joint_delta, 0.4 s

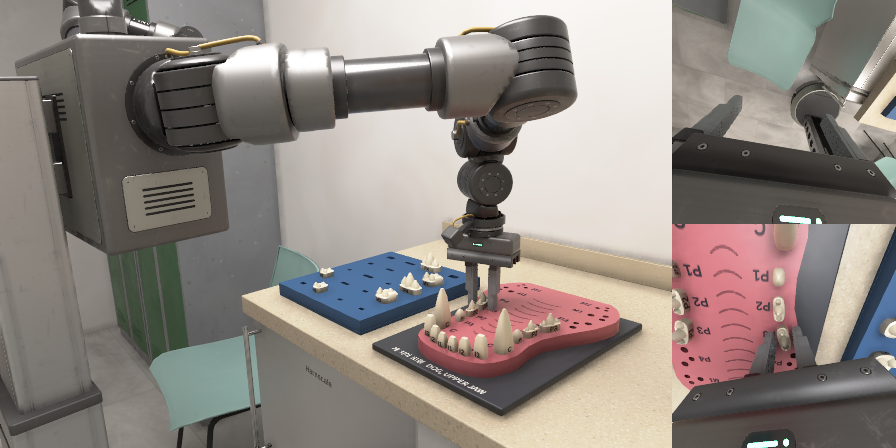R joints 96 45 -115 101 -69 0 132, 505 -352 48, 0 0 -100, -23 97 0, 24. L joints -23 130 19 118 -63 27 140, 413 457 268, 0 0 -100, 0 -100 0, 110. Torso joints 812. Base. Camera -233 -853 400, 62 75 -23, 76 -65 -5

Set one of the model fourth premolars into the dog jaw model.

R514503505509487509506499 L501500500500500500500500 B500500500
